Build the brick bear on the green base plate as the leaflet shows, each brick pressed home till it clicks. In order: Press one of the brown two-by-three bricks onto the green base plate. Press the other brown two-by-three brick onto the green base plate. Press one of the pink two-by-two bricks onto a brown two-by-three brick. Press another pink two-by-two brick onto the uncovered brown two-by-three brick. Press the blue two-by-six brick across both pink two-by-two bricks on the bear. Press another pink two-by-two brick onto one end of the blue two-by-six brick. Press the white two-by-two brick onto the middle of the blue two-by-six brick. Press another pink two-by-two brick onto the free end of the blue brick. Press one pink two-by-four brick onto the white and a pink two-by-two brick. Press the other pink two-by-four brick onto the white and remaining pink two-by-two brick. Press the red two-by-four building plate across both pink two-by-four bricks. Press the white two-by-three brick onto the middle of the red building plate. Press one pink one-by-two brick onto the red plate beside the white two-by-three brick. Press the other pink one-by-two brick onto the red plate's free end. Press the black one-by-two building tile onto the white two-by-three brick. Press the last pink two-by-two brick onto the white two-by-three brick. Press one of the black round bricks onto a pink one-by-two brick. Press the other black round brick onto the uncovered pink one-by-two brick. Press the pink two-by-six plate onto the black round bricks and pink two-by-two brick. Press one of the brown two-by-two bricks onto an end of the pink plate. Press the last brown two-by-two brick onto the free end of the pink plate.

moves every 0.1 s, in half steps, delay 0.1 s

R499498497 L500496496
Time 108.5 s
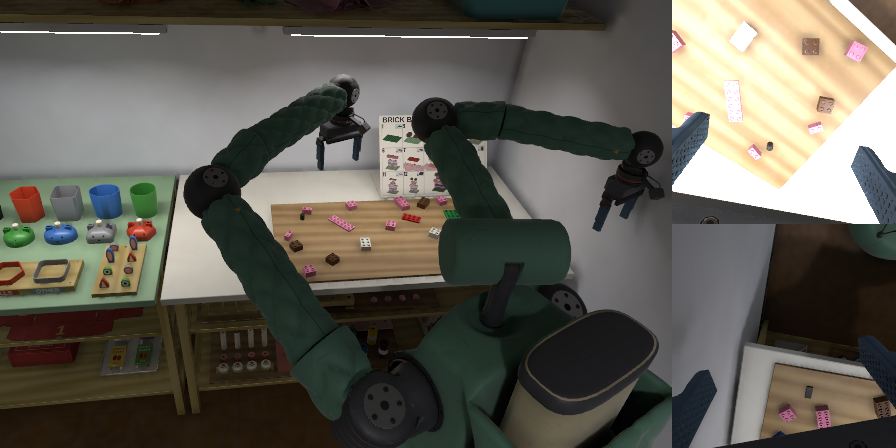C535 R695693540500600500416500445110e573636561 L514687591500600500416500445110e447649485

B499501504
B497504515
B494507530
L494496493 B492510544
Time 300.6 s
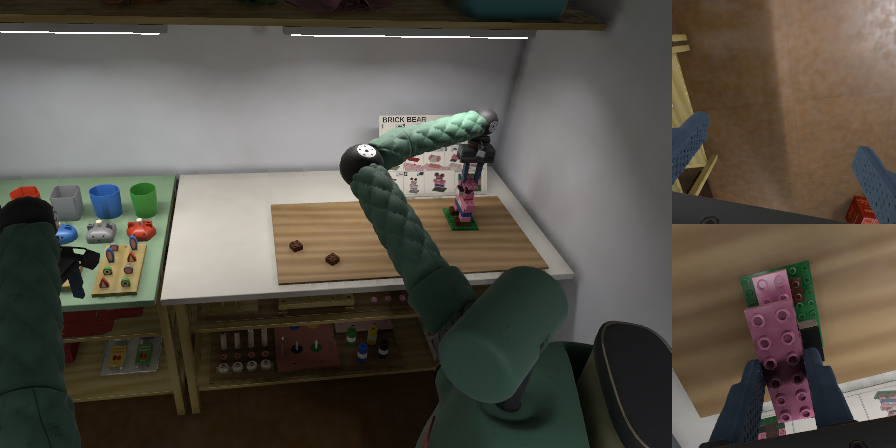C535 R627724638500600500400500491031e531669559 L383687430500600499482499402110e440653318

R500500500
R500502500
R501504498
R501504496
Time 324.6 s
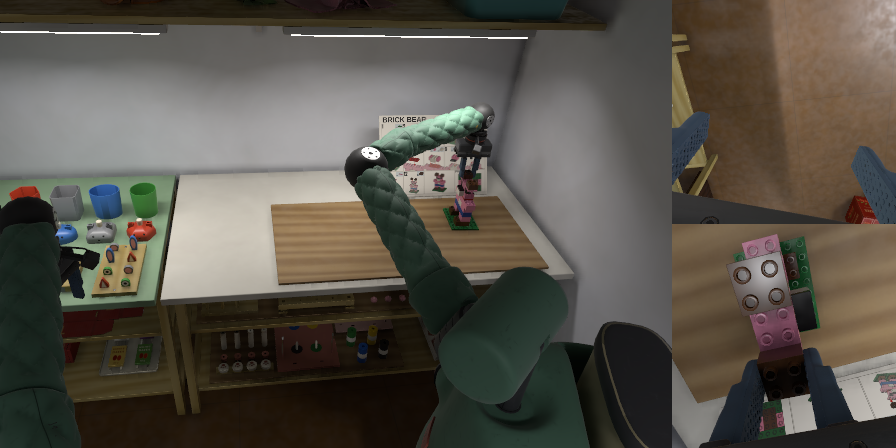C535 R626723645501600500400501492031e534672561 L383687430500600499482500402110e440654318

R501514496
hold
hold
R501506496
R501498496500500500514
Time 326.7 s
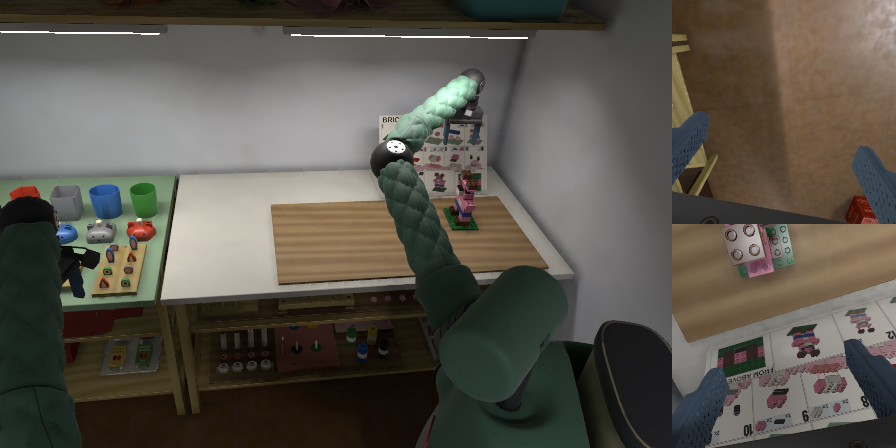C535 R620704672501600499400501492090e554669567 L383687430500600499482499402110e440653318

R498496510
hold
hold
hold
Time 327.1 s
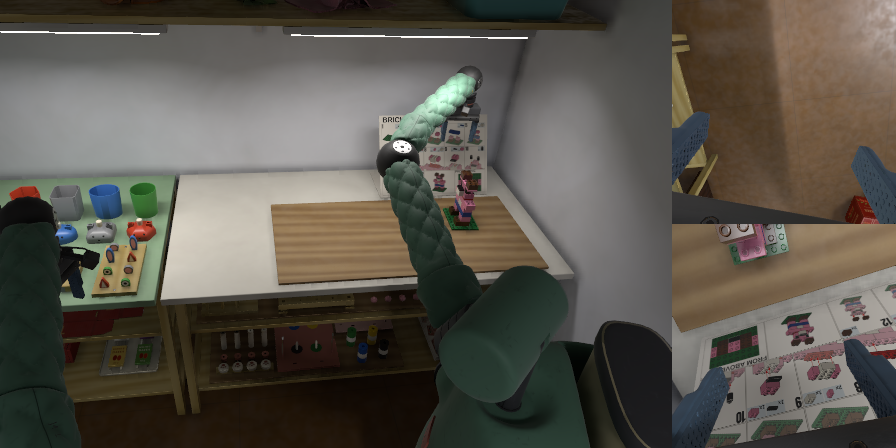C535 R619704674500600500400500492090e556669568 L383687430500600499482500402110e440653318

hold
hold
R503496497
hold
hold
R503496499
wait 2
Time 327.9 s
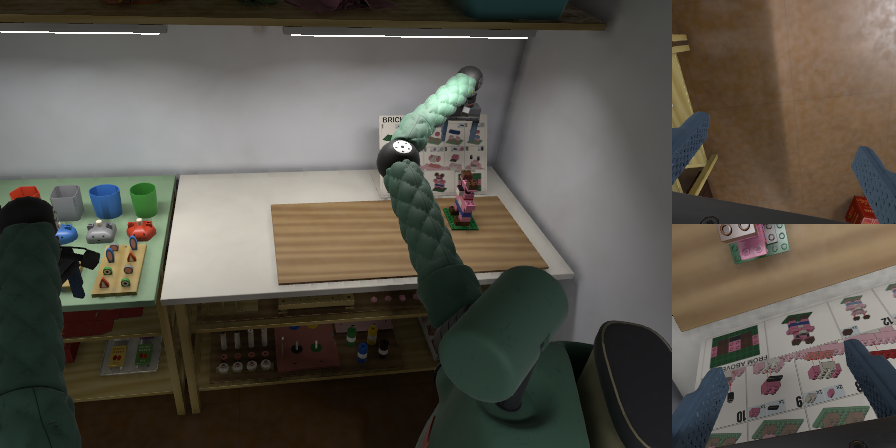C535 R619704674500600500400500492090e556669568 L383687430500600499482499402110e440653318

hold
hold
hold
hold
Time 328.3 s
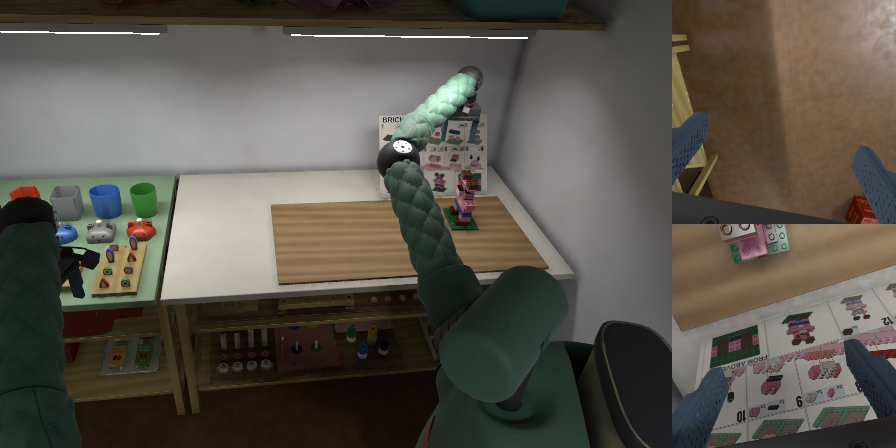C535 R619704674500600500400500492090e556669568 L383687430500600499482499402110e440653318

hold
hold
hold
hold
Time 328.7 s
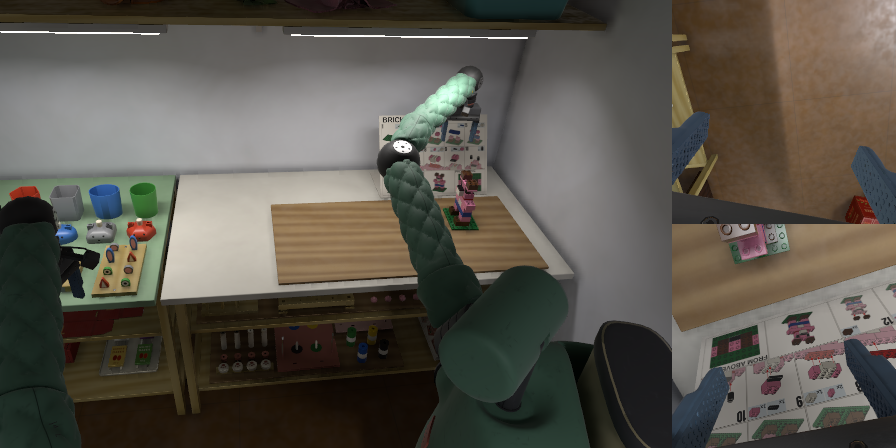C535 R619704674500600500400500492090e556669568 L383687430500600499482499402110e440653318

done
